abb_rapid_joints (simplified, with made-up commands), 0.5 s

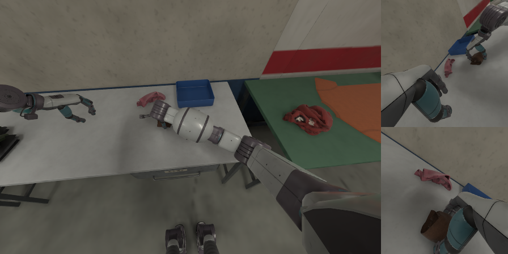R joints 57 13 -62 94 7 -85 64, 698 107 825, 2 0 -100, 100 -5 2, 84, tips 22 6 153, 30 111 155, 6 110 154. L joints 103 84 -103 102 107 -35 -30, 637 484 986, 8 -6 -100, -81 58 -10, 34, tips 22 -31 153, 30 -85 154, 6 -86 154. Torso joints 522. Base. Head -6 54. Camera 157 -7 1485, 58 -6 -81, -10 -100 0
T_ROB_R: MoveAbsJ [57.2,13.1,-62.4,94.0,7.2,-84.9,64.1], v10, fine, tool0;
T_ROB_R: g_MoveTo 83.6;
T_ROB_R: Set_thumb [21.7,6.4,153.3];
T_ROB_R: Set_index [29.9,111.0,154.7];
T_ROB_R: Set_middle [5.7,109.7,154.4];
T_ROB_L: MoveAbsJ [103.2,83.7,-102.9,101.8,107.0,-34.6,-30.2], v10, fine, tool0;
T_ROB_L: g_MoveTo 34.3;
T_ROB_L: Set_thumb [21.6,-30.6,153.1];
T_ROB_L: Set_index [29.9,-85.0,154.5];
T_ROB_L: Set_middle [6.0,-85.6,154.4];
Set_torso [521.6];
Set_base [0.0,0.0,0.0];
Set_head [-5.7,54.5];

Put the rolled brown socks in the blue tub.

T_ROB_R: g_MoveTo 45.9;
T_ROB_R: Set_thumb [21.7,24.7,153.4];
T_ROB_R: Set_index [29.9,89.3,154.6];
T_ROB_R: Set_middle [5.7,88.4,154.5];
T_ROB_L: g_MoveTo 34.2;
T_ROB_L: Set_thumb [21.4,-30.4,153.2];
T_ROB_L: Set_middle [5.9,-85.8,154.7];
Set_base [0.0,-0.1,0.0];
Set_head [-5.6,54.4];
